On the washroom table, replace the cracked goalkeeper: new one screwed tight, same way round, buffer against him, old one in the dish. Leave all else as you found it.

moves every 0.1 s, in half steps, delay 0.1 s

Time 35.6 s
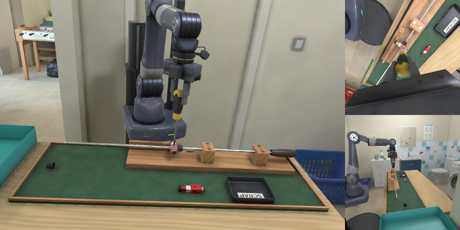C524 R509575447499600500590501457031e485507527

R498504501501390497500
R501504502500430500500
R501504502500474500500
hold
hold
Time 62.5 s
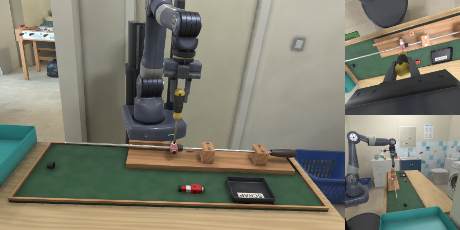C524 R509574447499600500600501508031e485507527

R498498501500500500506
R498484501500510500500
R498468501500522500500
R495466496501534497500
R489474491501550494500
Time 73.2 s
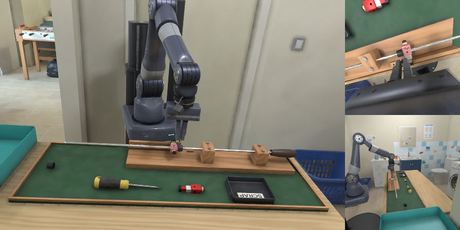C524 R517611454500600500400500496008e490509521

R538528535
R522542521
R508540509
R502530503
R498514501
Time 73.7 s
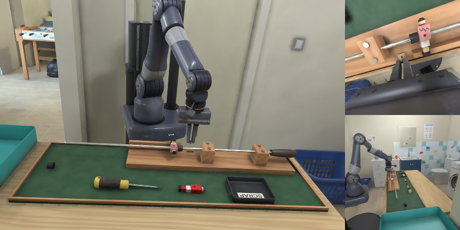C524 R524620461500600500400500496008e494510519

hold
R497500499
hold
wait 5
R500500500
R501506502
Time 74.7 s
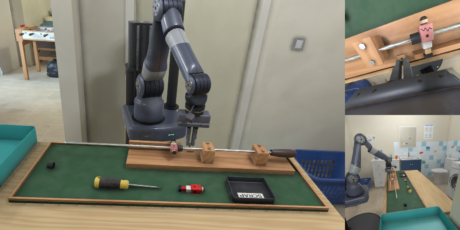C524 R524621461500600500400500496008e494510519

R501510502
R500510500
R500510500
R498510501
R498510501
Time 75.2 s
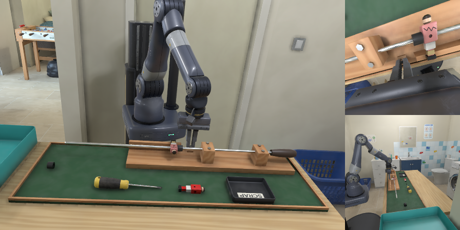C524 R525624461500600500400500496008e495511517

R498510501
R498508501
hold
R498500501
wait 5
R500500500500500500526
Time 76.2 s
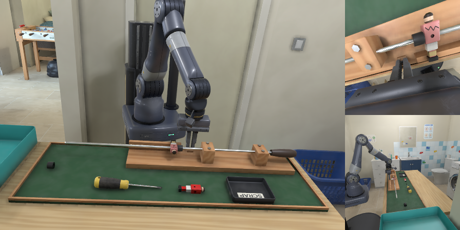C524 R525626461500600500400500496008e495511516

hold
hold
hold
hold
hold
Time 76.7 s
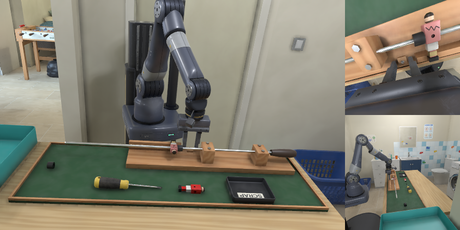C524 R525626461500600500400500496034e495511516

R498496501
R498482501
R497464499
R499442498
R498426501
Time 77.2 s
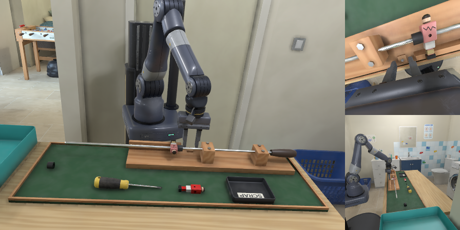C524 R525621461500600500400500496034e493509520

R498434501
R492452498
R474476486
R454494478
R440504473
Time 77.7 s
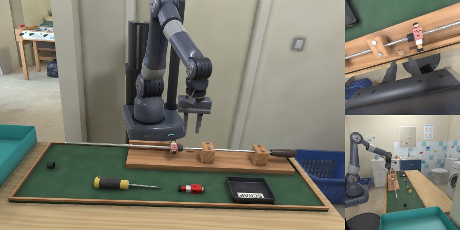C524 R522608460500600500400500496034e490508525

R437508471
R450508476
R471504486
R487500495
R494500499
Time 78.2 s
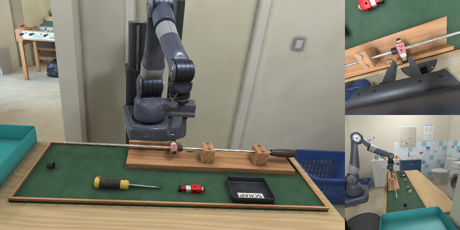C524 R509609453500600500400500496034e487508522

hold
hold
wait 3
R498512501
R498528501
R498536501
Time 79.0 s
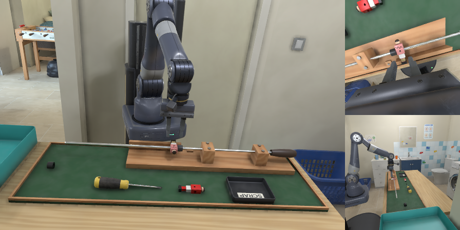C524 R508611453500600500400500496034e487509521

R499536503
R498532501
R498524501
R498512501
hold
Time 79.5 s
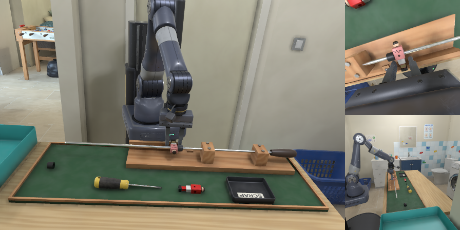C524 R508620453500600500400500496034e488510517

hold
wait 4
R500500500500500500466
hold
hold
hold
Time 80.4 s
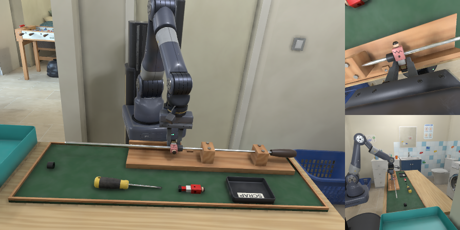C524 R509620453500600500400500496019e489510517

hold
hold
R488498501
R470498499
R440498497
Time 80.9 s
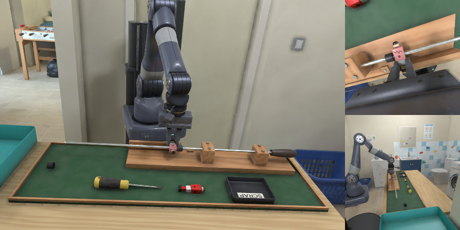C524 R506620453500600500400500496018e487510517

R410500496
R388500496
R383498495500500500500
R383498495
R380500494
